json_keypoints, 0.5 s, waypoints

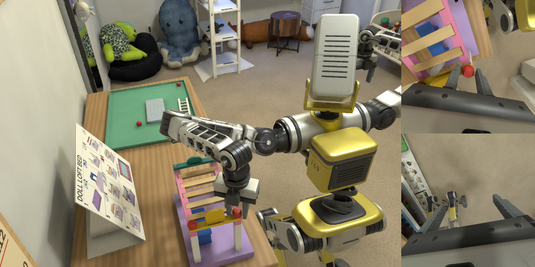R 320 -338 221, 0 0 -100, 0 -100 0, 110. L -169 390 205, 0 0 -100, -58 -82 0, 34. Base. Camera -711 583 913, 79 -16 -60, -26 -96 -8
{"right": {"points": [320.2, -338.1, 340.7, 320.4, -273.2, 220.7, 320.2, -403.2, 220.8]}, "left": {"points": [-168.5, 390.8, 325.3, -184.2, 368.0, 205.4, -153.0, 412.4, 205.2]}, "base": [0.0, 0.0, 0.000]}

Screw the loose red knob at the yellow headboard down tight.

{"right": {"points": [320.3, -338.2, 340.5, 320.4, -273.3, 220.4, 320.2, -403.3, 220.5]}, "left": {"points": [-168.5, 390.5, 324.4, -171.4, 363.2, 204.5, -164.9, 417.1, 204.3]}, "base": [0.1, 0.0, 0.000]}
